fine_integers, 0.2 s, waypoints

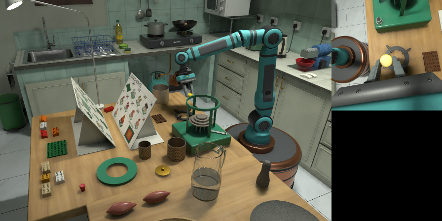R 556 -238 146, 8 45 -89, 98 -18 0, 31. Base. Camera 1623 792 811, -57 -67 -47, -76 65 1
55551,-23806,14629,-21433,-17810,-5244,3128,0,0,0

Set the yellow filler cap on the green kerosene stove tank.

57164,-16798,15355,-17375,-21055,-4362,2741,0,1,0
